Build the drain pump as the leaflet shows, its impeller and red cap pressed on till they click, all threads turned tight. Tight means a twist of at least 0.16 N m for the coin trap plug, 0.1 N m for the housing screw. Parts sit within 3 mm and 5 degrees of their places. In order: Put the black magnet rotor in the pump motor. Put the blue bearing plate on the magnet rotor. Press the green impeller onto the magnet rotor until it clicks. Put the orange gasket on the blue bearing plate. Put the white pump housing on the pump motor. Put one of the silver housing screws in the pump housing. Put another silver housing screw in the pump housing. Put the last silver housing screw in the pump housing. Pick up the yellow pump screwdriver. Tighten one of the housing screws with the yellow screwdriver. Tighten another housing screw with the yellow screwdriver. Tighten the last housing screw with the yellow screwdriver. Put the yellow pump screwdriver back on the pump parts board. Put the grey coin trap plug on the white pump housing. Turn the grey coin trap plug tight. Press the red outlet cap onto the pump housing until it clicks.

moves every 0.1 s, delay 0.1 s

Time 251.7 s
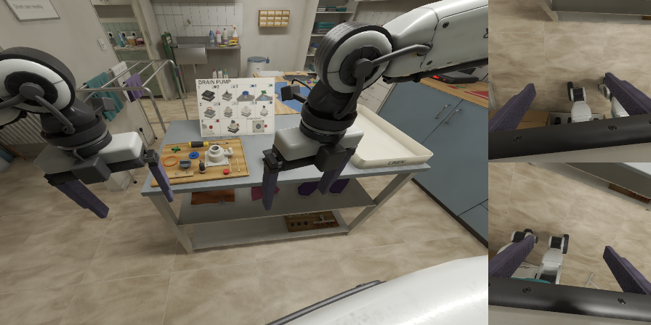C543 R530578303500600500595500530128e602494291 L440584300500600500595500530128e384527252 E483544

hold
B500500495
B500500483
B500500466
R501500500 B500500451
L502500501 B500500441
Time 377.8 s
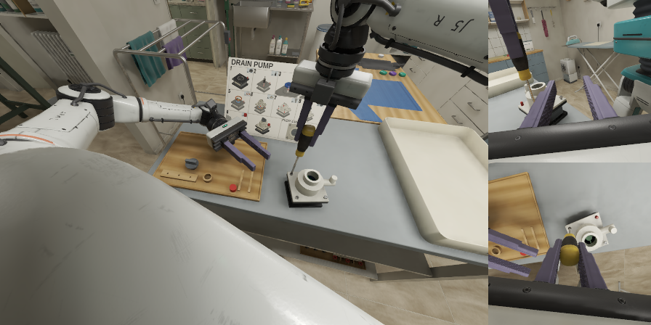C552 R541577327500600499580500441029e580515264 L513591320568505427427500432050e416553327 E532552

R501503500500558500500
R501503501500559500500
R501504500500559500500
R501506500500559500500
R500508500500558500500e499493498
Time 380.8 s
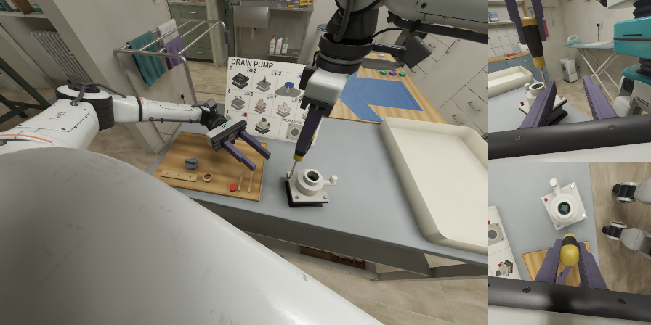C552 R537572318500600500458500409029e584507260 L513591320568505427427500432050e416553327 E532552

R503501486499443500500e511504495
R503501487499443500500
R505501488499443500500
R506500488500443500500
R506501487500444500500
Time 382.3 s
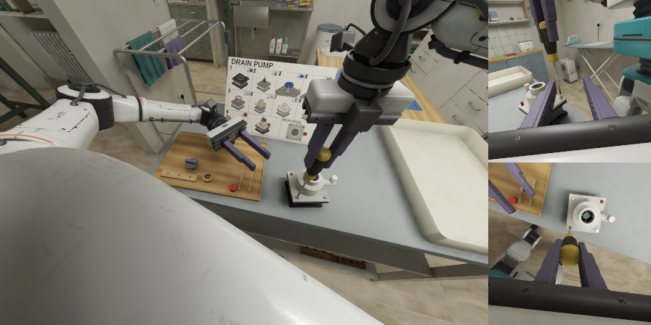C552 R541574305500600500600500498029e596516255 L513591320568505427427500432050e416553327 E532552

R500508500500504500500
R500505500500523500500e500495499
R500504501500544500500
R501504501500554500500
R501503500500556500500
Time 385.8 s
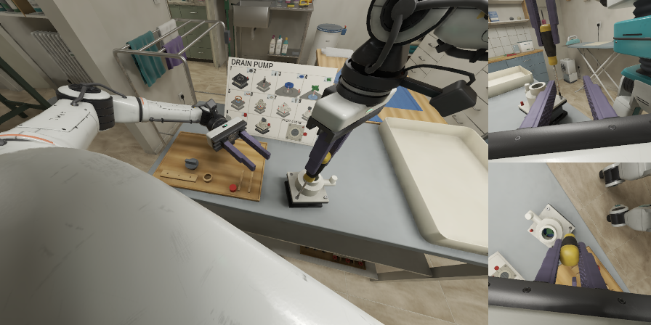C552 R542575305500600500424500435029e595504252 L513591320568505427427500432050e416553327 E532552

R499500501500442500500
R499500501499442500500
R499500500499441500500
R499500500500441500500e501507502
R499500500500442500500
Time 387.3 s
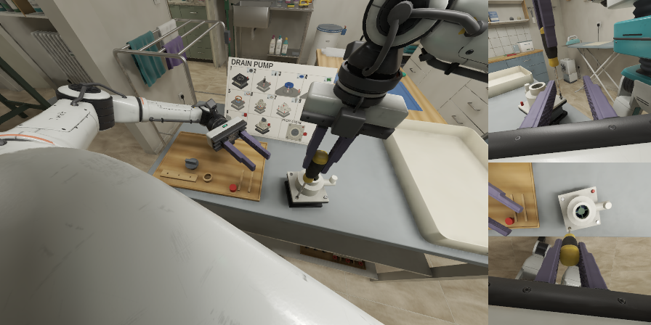C552 R541576305500600500594500465029e596516255 L513591320568505427427500432050e416553327 E532552

R501503500500560500500
R501503500500560500500e499490497
R501503500500560500500
R501503500500561500500
R501503500500560500500
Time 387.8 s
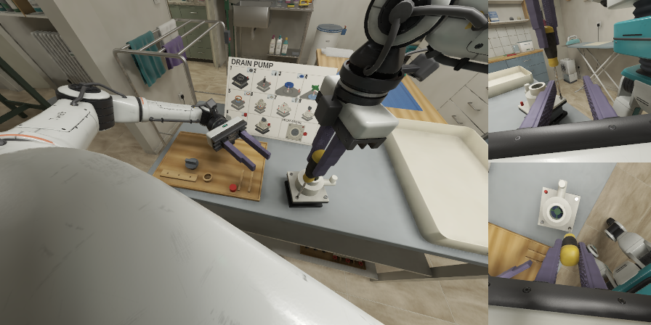C552 R541576305500600500498500400029e596511254 L513591320568505427427500432050e416553327 E532552

R501503499500560500500
R501503499500560499500e498487496
R500503499500560499500
R500503499500560499500
R500503499500560499500
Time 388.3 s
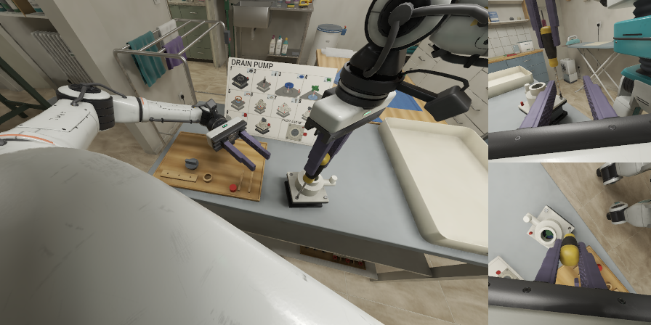C552 R542576305500600500409500459029e595506252 L513591320568505427427500432050e416553327 E532552

R500503499500560500500e495485495
R500503500500560500500
R500503500500560499500
R500503500500560499500
R500503500500560500500
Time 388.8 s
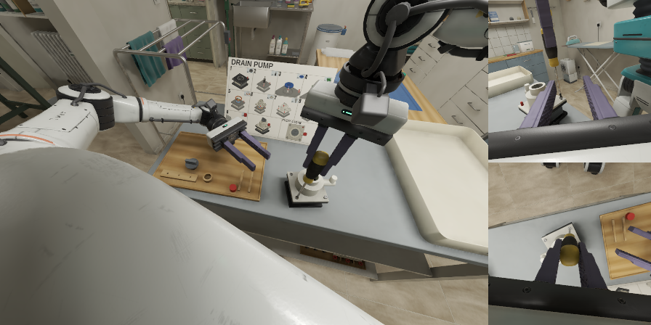C552 R541576305500600500423500564029e592498250 L513591320568505427427500432050e416553327 E532552

R500503500500560500500
R499503500500556499500e487483496
R500503500500536499500
R500503500
R501503500500503500500
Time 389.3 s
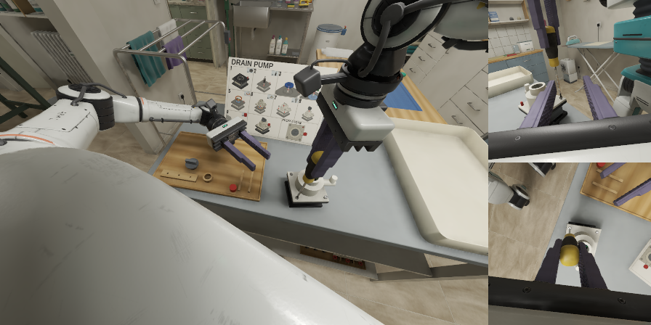C552 R541576305500600500499500600029e587491248 L513591320568505427427500432050e416553327 E532552

hold
R501503500500497500500
R501500500500476500500
R501496500500454500500
R501496500500444500500
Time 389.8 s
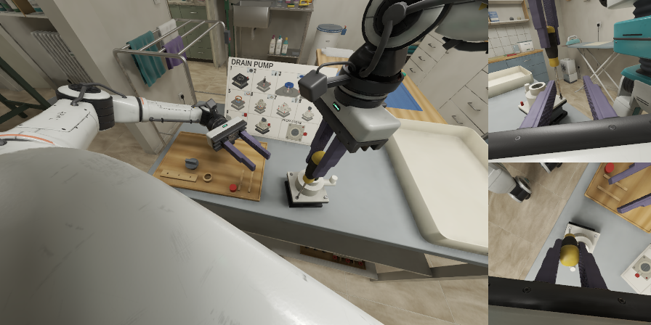C552 R541576304500600500473500596029e588492248 L513591320568505427427500432050e416553327 E532552

R501498500500442500500
R500500500500442500500
R500500501500441500500
R501500500500441500500e505511503
R501500500500442500500
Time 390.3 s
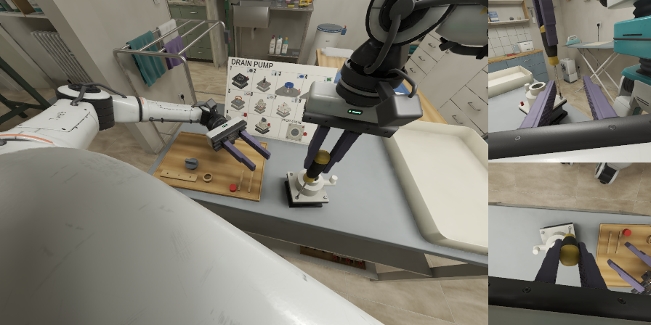C552 R541575305500600500404500529029e593501250 L513591320568505427427500432050e416553327 E532552

R500500501500442500500
R500500501500441500500
R500499501500441500500
R500500500500442500500
R500500500500442500500e501508503
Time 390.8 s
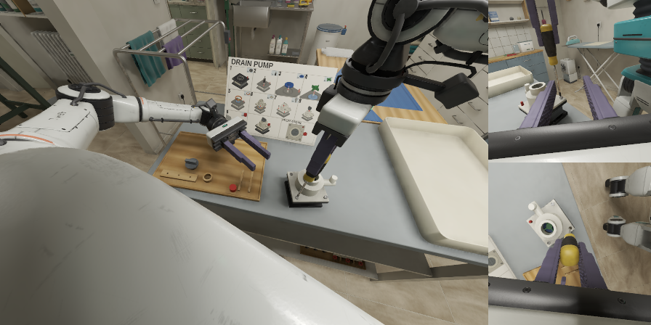C552 R542575305500600500440500420029e595507252 L513591320568505427427500432050e416553327 E532552

R499500500499441500500
R499500501500441500500
R499500501500441500500
R500500500500442500500
R499500500500442500500
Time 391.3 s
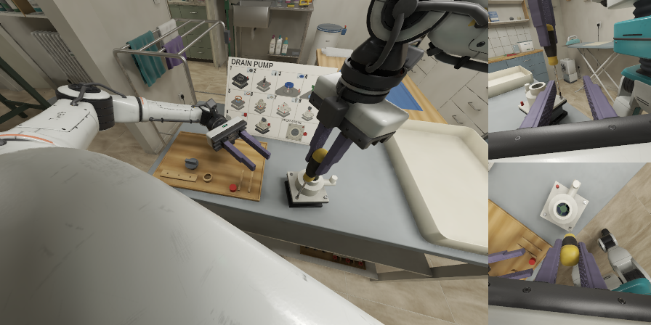C552 R541575305500600500547500412029e596513254 L513591320568505427427500432050e415553327 E532552

R500500500500441500500
R499500500500441500500e500506502
R499503500500442500500
R499506499500450499500
R500505499500491499500
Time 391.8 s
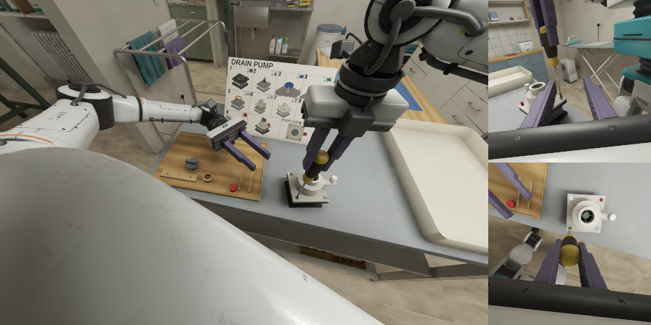C552 R541576305500600500600500501029e597518255 L513591320568505427427500432050e416553327 E532552

R501502500500535500500
R501502501500555500500
R501502501500559500500e500491497
R501502500500560500500
R501502500500561500500
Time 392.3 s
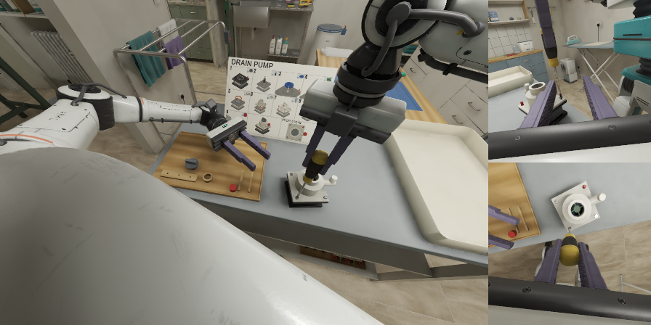C552 R541576305500600500577500436029e596516255 L513591320568505427427500432050e416553327 E532552

R501502500500560500500
R501502500500560500500
R501502499501560500500e500489496
R501502499501560500500
R501502500500560500500
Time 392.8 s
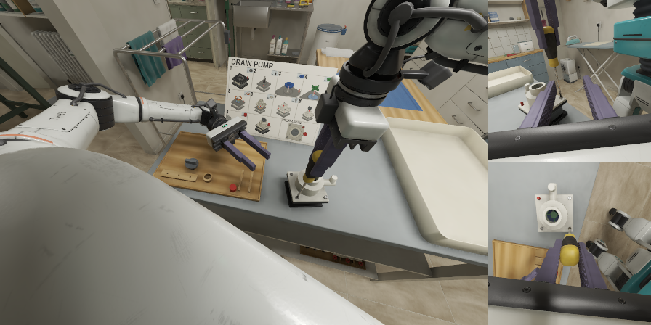C552 R541576305500600500476500403029e596512254 L513591320568505427427500432050e416553327 E532552

R500502500500560500500
R500502499500560499500e497486496
R500502499500560499500
R500502499500560500500
R500502500500560500500
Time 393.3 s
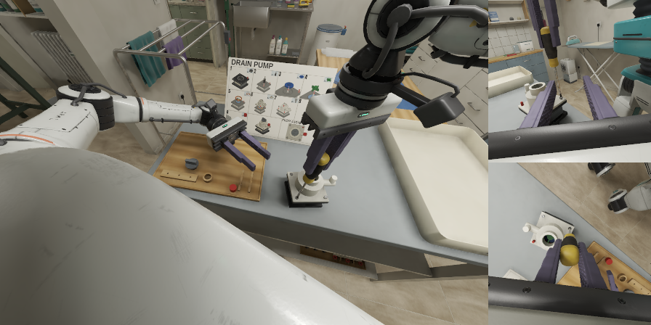C552 R541576305500600500405500469029e595506252 L513591320568505427427500432050e416553327 E532552

R500502500500560500500
R499502500500559500500e493484496
R499502500500559499500
R499502500500560499500
R500502500500560500500
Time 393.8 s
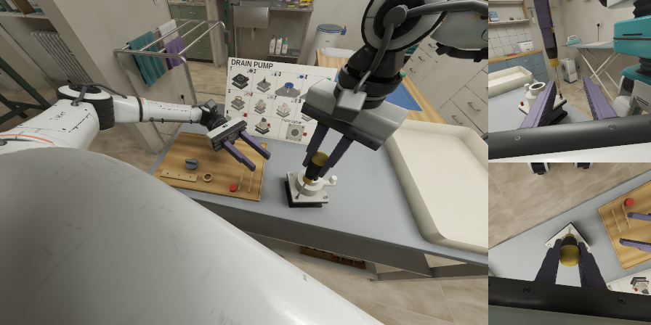C552 R541577305500600500439500580029e592498250 L513591320568505427427500432050e416553327 E532552

R500502500500551500500
R500499500500510500500
R500496500500466500500
R501496500500446500500
R502498500500442500500
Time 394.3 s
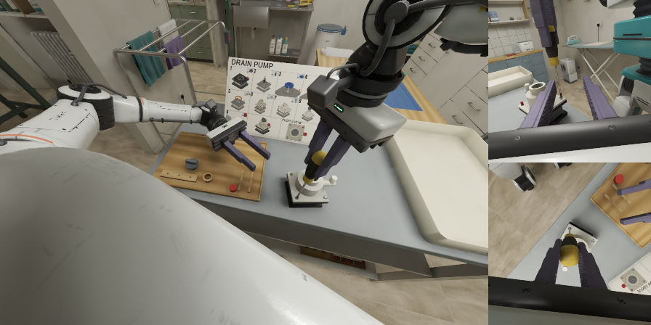C552 R541576304500600500453500588029e590496249 L513591320568505427427500432050e416553327 E532552

R501500500500441500500e506512503
R500500501500441500500
R500499500500442500500
R501500500500442500500
R501500500500441500500
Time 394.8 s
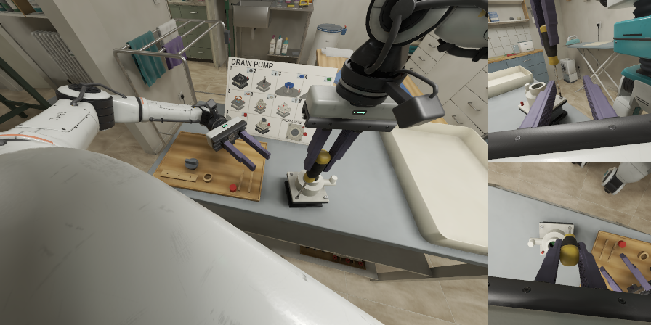C552 R541575304500600500400500497029e594503251 L513591320568505427427500432050e416553327 E532552

R500500501500441500500
R500500501500442500500
R500500501500442500500e501509503
R500500501500441500500
R499500501500441500500
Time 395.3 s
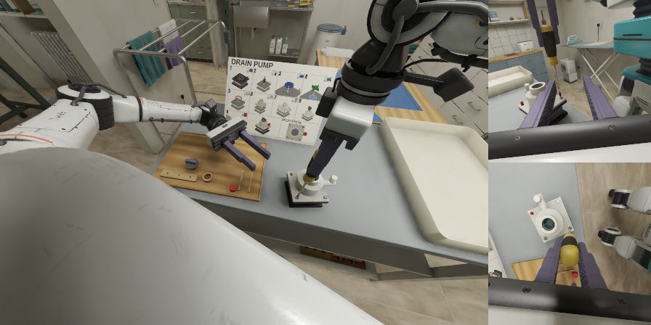C552 R542575305500600500450500414029e596510253 L513591320568505427427500432050e416553327 E532552

R499500500499442500500
R499500500500442500500
R499500500500441500500e501507502
R500500500500441500500
R499500500500441500500
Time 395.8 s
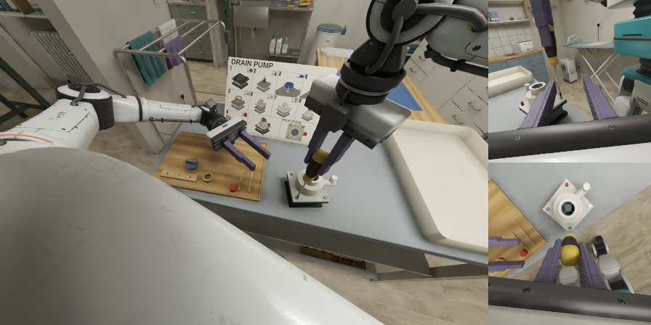C552 R541575305500600500565500424029e597515255 L513591320568505427427500432050e415553327 E532552

R499500500500442499500
R499499500500442500500
R500500499500445500500
R500500500500466500500
hold
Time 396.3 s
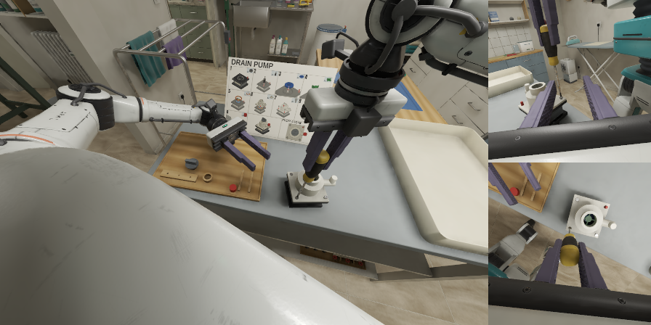C552 R541575305500600500598500518029e597520256 L513591320568505427427500432050e416553327 E532552

R500499500500498500500
hold
R500500500
hold
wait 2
R499500499
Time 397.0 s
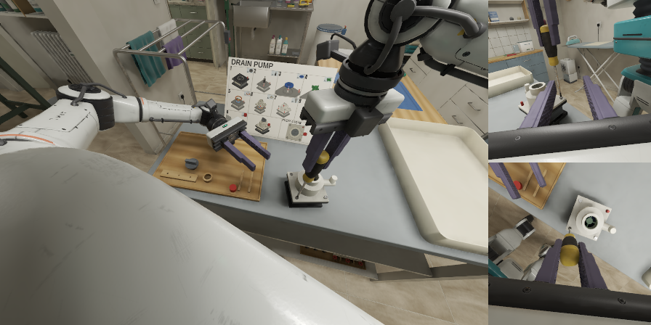C552 R541575305500600500597500522029e597520256 L513591320568505427427500432050e416553327 E532552

hold
hold
hold
R501503500
R501506500500504500500
R501504500500525500500e500496499
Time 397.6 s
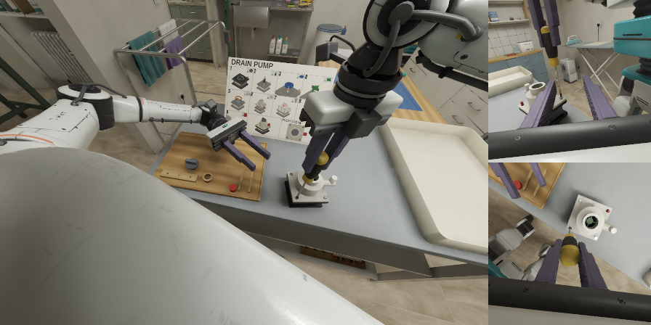C552 R541576305500600500598500522029e597520256 L513591320568505427427500432050e416553327 E532552

R500503501500547500500e500492498
R501503501500557500500
R501503501500559500500
R501503500500559500500
R501503500500559500500
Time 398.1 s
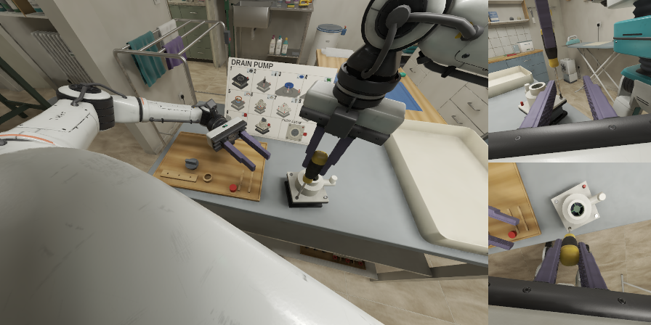C552 R541577305500600500577500436029e597517255 L513591320568505427427500432050e416553327 E532552

R501503500500559500500
R501503500500560500500e500492497
R501503500500560500500
R501503499500559500500
R501503499500559500500e499488496
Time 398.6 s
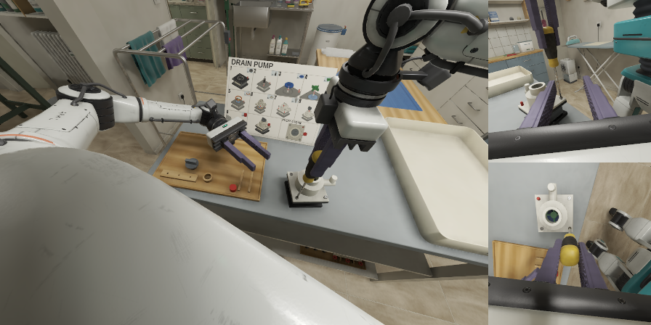C552 R541576305500600500475500403029e596513254 L513591320568505427427500432050e416553327 E532552

R500503499500559500500
R500503499500560500500
R500503499500560500500
R500503500500559500500
R500503500500559500500
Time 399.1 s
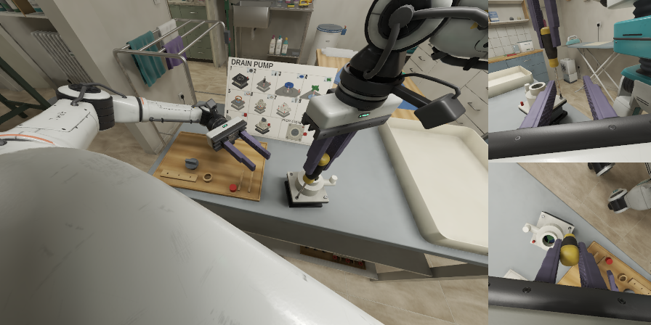C552 R542577305500600500402500480029e595507252 L513591320568505427427500432050e416553327 E532552

R499503500500559500500
R499503500500559500500e493485497
R499503500500559500500
R499503500500560500500
R499503500500560500500
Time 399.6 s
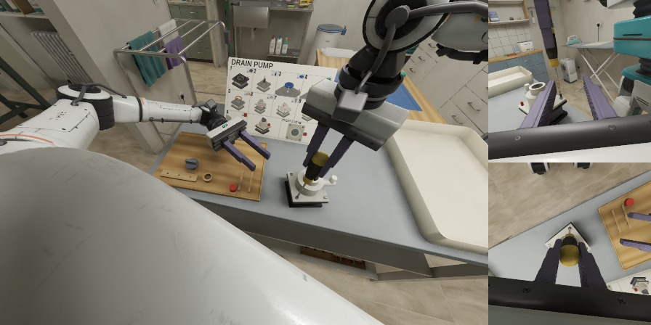C552 R541577305500600500439500580029e593500250 L513591320568505427427500432050e416553327 E532552

R500502501500551500500
R500500500500509500500
R500497500500465500500
R501496500500446500500
R501498500500443500500
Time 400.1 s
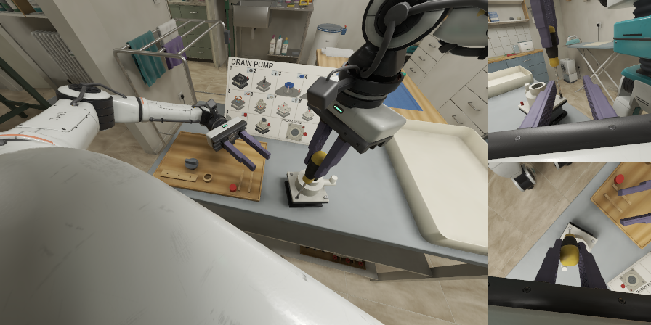C552 R541576304500600500453500588029e591497250 L513591320568505427427500432050e416553327 E532552

R501500500500442500500
R501500500500441500500e505511503
R501500501500441500500
R501500501500442500500
R500500501500442500500
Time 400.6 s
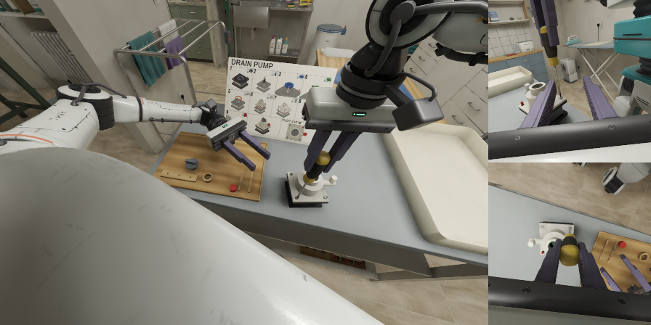C552 R541576305500600500400500496029e595504251 L513591320568505427427500432050e416553327 E532552

R500499500500442500500
R500500500500441500500
R500500501500441500500
R500500501500442500500e500507503
R499500501500442500500
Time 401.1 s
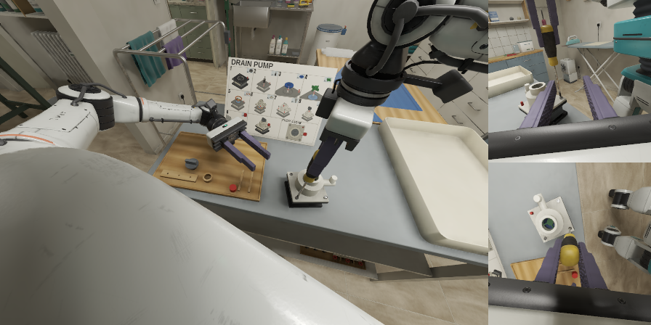C552 R542576305500600500460500408029e597512253 L513591320568505427427500432050e416553327 E532552

R499500500500441500500
R499500500500441500500
R499500500500441499500
R499500500500441499500
R499500500500442500500
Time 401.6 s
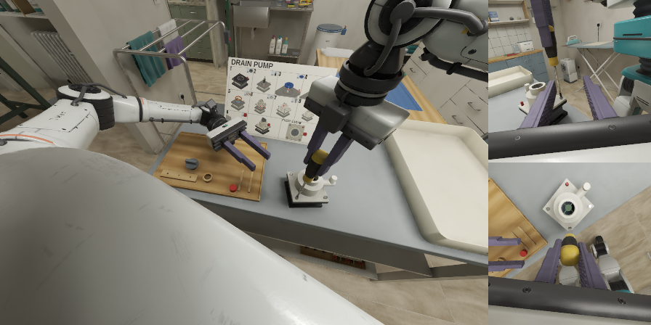C552 R541576305500600500565500424029e597516255 L513591320568505427427500432050e416553327 E532552

R499500500500442500500
R500503500500441500500
R500506499500449500500e500505501
R500505500500491500500
R500503500500536500500
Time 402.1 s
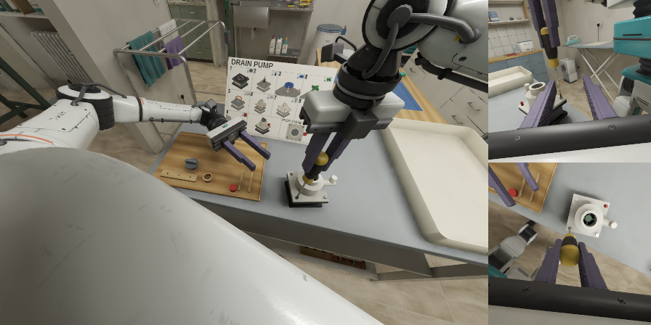C552 R541576305500600500599500511029e597520256 L513591320568505427427500432050e416553327 E532552

R500503501500556500500
R501503500500559500500
R501503500500560500500
R501503500500560500500
R501503500500560500500
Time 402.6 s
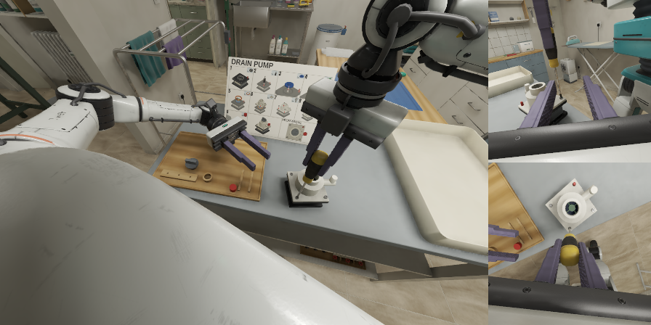C552 R541576305500600500560500420029e597517255 L513591320568505427427500432050e416553327 E532552

R501503500500560500500e500490497
R501503500500560500500
R501503499500560500500
R501503499500560500500
R501503499500560500500
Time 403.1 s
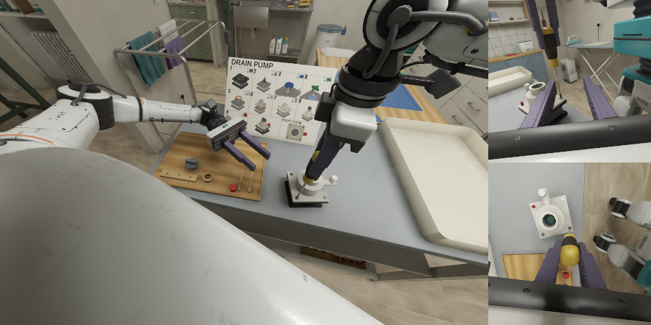C552 R542577305500600500455500411029e596513254 L513591320568505427427500432050e416553327 E532552

R500503499500560500500
R500503499500560500500e497487497
R500503499500560499500
R499503500500560500500
R500503500500560500500
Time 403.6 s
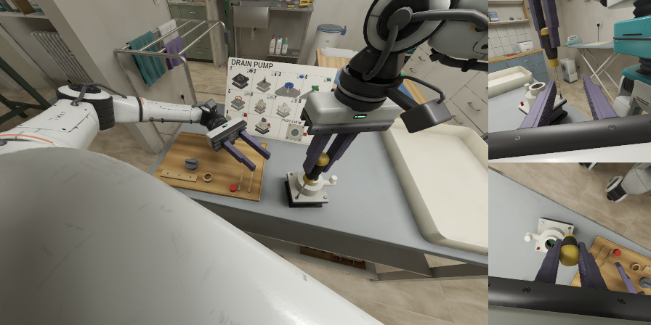C552 R541577305500600500400500502029e595507252 L513591320568505427427500432050e416553327 E532552

R500503500500560500500
R499503500500560500500
R499503500500560500500e492485497
R499503500500560500500
R500503500500556500500
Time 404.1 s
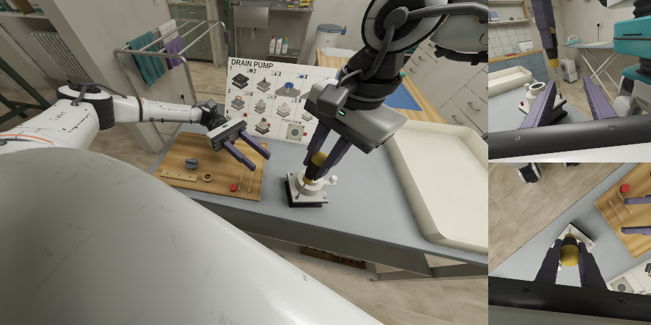C552 R541577305500600500458500591029e593500251 L513591320568505427427500432050e416553327 E532552

R500503500500536500500
hold
hold
hold
R501499500499476500500
